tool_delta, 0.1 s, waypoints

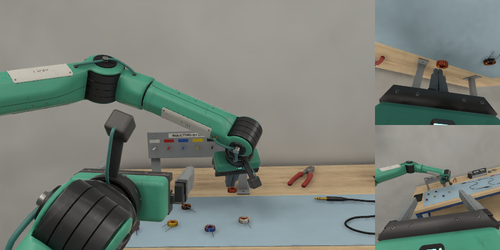R -66 205 637, 19 7 98, 98 3 -20, 110. L 95 432 1246, -12 75 65, -98 1 -19, 0. Camera 485, -1 21 98, 100 4 0

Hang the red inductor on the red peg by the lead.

R500500500500500500500 L504533475476520470503
